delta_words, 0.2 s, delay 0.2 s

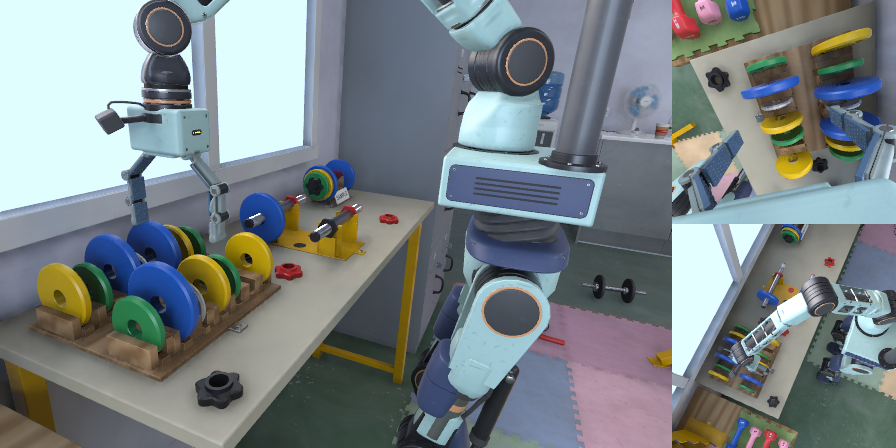R -229 223 601, 0 100 0, -92 0 40, 138. Base. Camera 377, 2 31 95, 100 -5 0

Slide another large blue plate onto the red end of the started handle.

R left 10 down 19 near 55 tipaway 0 B500500500
